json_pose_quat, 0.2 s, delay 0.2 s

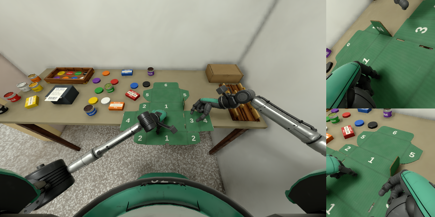R 410 -163 882, -36 51 -78, 93 27 -26, 27, tips 15 17 124, 15 75 125, 6 44 74, -10 40 65, -21 39 59. L 410 7 794, 2 0 -100, -93 37 -2, 66, tips 15 10 122, 15 -99 126, 6 -44 75, -10 -40 66, -21 -39 60. Base. Head 0 49. Camera 107 0 1345, 60 0 -80, 0 -100 0
{"right": {"position": [0.410, -0.163, 0.882], "rotation": [0.322, -0.597, -0.729, -0.088], "gripper": 0.027, "thumb": [0.015, 0.017, 0.124], "index": [0.015, 0.075, 0.125], "middle": [0.006, 0.044, 0.074], "ring": [-0.010, 0.040, 0.065], "little": [-0.021, 0.039, 0.059]}, "left": {"position": [0.410, 0.007, 0.794], "rotation": [0.009, -0.561, 0.828, -0.007], "gripper": 0.066, "thumb": [0.015, 0.010, 0.122], "index": [0.015, -0.099, 0.126], "middle": [0.006, -0.044, 0.075], "ring": [-0.010, -0.040, 0.066], "little": [-0.021, -0.039, 0.060]}, "base": [0.000, 0.000, 0.000], "head": [0.000, 0.854]}

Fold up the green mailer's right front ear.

{"right": {"position": [0.334, -0.213, 0.842], "rotation": [0.356, -0.588, -0.707, -0.164], "gripper": 0.029, "thumb": [0.015, 0.016, 0.124], "index": [0.015, 0.077, 0.125], "middle": [0.006, 0.044, 0.075], "ring": [-0.010, 0.040, 0.066], "little": [-0.021, 0.039, 0.060]}, "left": {"position": [0.409, 0.009, 0.789], "rotation": [0.007, -0.561, 0.828, -0.001], "gripper": 0.051, "thumb": [0.016, 0.007, 0.123], "index": [0.016, -0.094, 0.127], "middle": [0.007, -0.043, 0.075], "little": [-0.021, -0.039, 0.059]}, "head": [-0.003, 0.854]}
